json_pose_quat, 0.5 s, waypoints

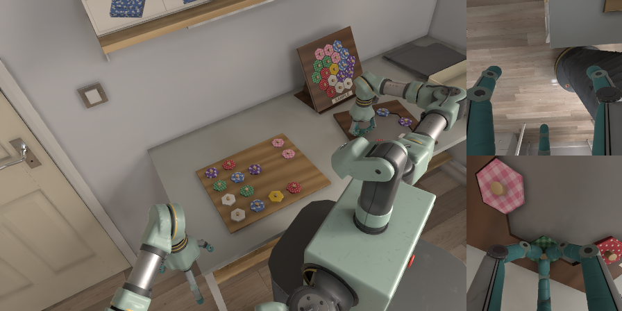R 275 -637 816, 0 0 -100, -75 66 0, 8, tips 0 -12 132, 10 5 132, -10 6 132. L 375 252 959, 0 0 -100, 0 -100 0, 142, tips 0 82 147, 71 -41 147, -71 -41 147. Base. Camera -57 435 1781, 51 -50 -70, -78 -61 -14
{"right": {"position": [0.275, -0.637, 0.816], "rotation": [0.000, -0.414, 0.910, 0.000], "gripper": 0.008, "thumb": [0.000, -0.012, 0.132], "index": [0.010, 0.005, 0.132], "middle": [-0.010, 0.006, 0.132]}, "left": {"position": [0.375, 0.252, 0.959], "rotation": [0.000, 1.000, 0.000, 0.000], "gripper": 0.142, "thumb": [0.000, 0.082, 0.147], "index": [0.071, -0.041, 0.147], "middle": [-0.071, -0.041, 0.147]}, "base": [0.000, 0.000, 0.000]}

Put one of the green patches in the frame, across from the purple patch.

{"right": {"position": [0.276, -0.636, 0.815], "rotation": [0.000, -0.415, 0.910, 0.001], "gripper": 0.023, "thumb": [0.000, -0.019, 0.132], "index": [0.018, 0.010, 0.132], "middle": [-0.017, 0.010, 0.132]}}
